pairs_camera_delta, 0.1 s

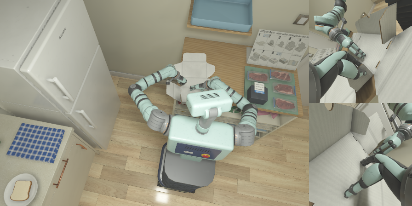R 334 -97 1554, 3 27 96, -98 -19 8, 81, tips 13 -10 103, 18 89 104, 5 89 106. L 210 -148 1540, 6 26 96, -97 -21 12, 0, tips 12 -34 104, 17 -44 106, 2 -42 104. Base. Camera 2250, -1 -44 -90

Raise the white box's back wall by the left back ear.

R: position x=+1 y=+0 z=+5 rotation rx=-0.4 ry=+1.0 rz=+0.0 thumb thumb_x=+0 thumb_y=+2 thumb_z=+1 index index_x=+0 index_y=+0 index_z=+0 middle middle_x=-1 middle_y=-4 middle_z=+1 | L: position x=-2 y=+14 z=+9 rotation rx=+0.4 ry=+0.5 rz=+0.3 thumb thumb_x=+6 thumb_y=-35 thumb_z=-21 index index_x=-1 index_y=+24 index_z=-15 middle middle_x=+3 middle_y=+11 middle_z=-6 | base forward=+0 left=+0 turn_left=+0.0
